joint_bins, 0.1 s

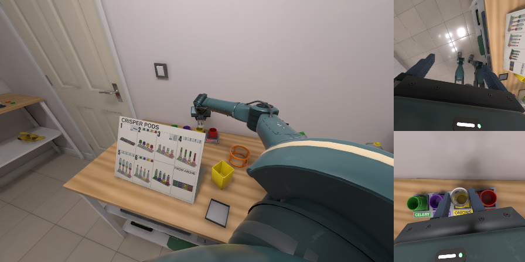R joints 73 54 -79 59 -128 60 57, 630 -555 142, 44 -41 -80, -68 -73 1, 42. L joints 129 42 -111 89 118 -97 43, 473 236 385, 0 0 -100, 0 -100 0, 110. Torso joints 425. Base. Head -41 36. Camera 96 -57 569, 61 -53 -58, -66 -75 0

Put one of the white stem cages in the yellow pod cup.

127 127 128 126 128 127 128 86 128 128 128 128 128 128 128 255 128 128 128 128 128 128
